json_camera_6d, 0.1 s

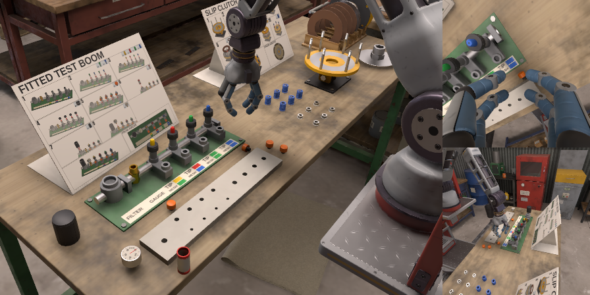R 52 -114 1209, -4 80 60, 96 -14 25, 30, tips 18 -24 147, 18 23 146, -18 21 146, -18 -21 146. Base. Camera 1576, 3 -79 -61
{"arm": {"position": [0.052, -0.114, 1.209], "rotation": [-0.290, -0.586, 0.757, 0.956, -0.145, 0.254], "gripper": 0.030, "thumb": [0.018, -0.024, 0.147], "index": [0.018, 0.023, 0.146], "middle": [-0.018, 0.021, 0.146], "ring": [-0.018, -0.021, 0.146]}, "base": [0.000, 0.000, 0.000]}

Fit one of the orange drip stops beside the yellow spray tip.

{"arm": {"position": [0.099, -0.086, 1.212], "rotation": [-0.468, -0.546, 0.695, 0.883, -0.255, 0.394], "gripper": 0.031, "thumb": [0.018, -0.024, 0.147], "index": [0.018, 0.023, 0.146], "middle": [-0.018, 0.023, 0.147], "ring": [-0.018, -0.023, 0.146]}, "base": [0.000, 0.000, 0.000]}
